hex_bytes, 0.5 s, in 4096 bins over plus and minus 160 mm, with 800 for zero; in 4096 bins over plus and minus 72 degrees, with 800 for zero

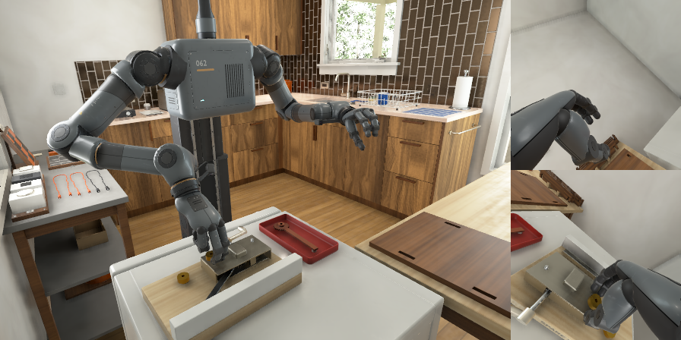R -114 400 596, 1 100 -1, 62 -1 -79, 36, tips 16 21 124, 26 74 125, 6 73 125, -13 41 63. L 311 227 874, 15 65 -75, -13 76 63, 48, tips 17 -15 124, 26 -79 125, 6 -79 125, -13 -40 66. Camera 482, -1 33 94, 100 4 0

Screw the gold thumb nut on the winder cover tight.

7DB8078028057F22AB9E58008008008008008008008008008017F88117FE8017FF800800800808800800800800800800800800800800800800
